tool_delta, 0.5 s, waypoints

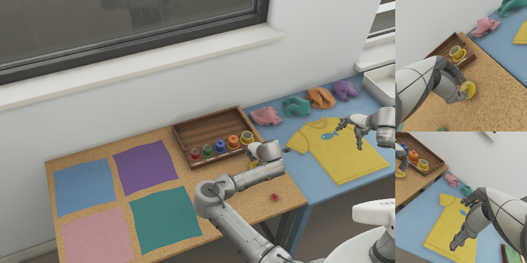R 611 1131 1016, 0 100 0, -38 0 93, 104, tips 9 -10 133, 25 112 135, 7 113 135, -11 113 131. L 243 1296 1024, 0 100 0, 37 0 -93, 24, tips 15 -31 134, 26 -71 135, 7 -71 135, -11 -44 71. Base. Camera 1338, -1 73 68, 100 2 0

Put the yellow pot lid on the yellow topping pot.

R500500500500500500500 L500500514500500500501t500500500i500500500m500500500r500500501 B500500500
